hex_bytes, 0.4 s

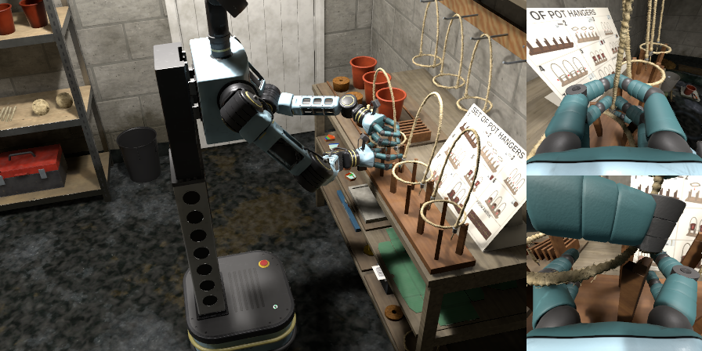R 381 1090 1595, 96 8 27, 27 -3 -96, 94, tips 19 -55 132, 19 55 131, -19 55 131, -19 -55 131. L 386 1010 1562, 64 19 -74, -76 1 -65, 0, tips 19 3 128, 19 0 127, -19 -9 130, -19 6 129. Base. Camera 1931, -4 59 81, 100 7 0

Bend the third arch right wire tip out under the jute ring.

7CD7F280B7FB7F78FA26C800800800800800800800800800800800800830802804800800800FFF800800800800800800800800800800800800800800800
